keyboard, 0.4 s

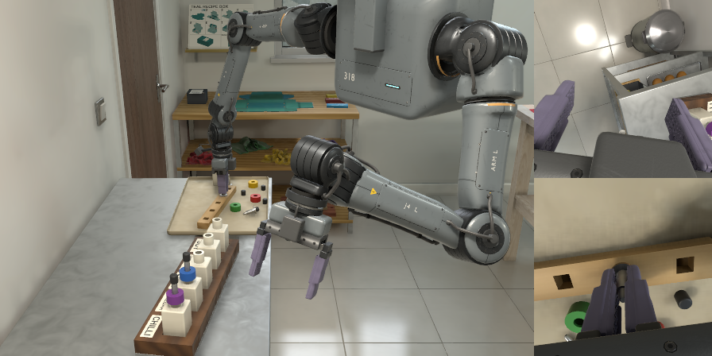R -160 740 1797, 0 100 0, 19 0 98, 11. L 23 498 809, -27 94 -20, -89 -17 42, 94. Camera 1640, 0 36 93, 100 1 0

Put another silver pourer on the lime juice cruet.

R> a3 r30 s16 q1 x11
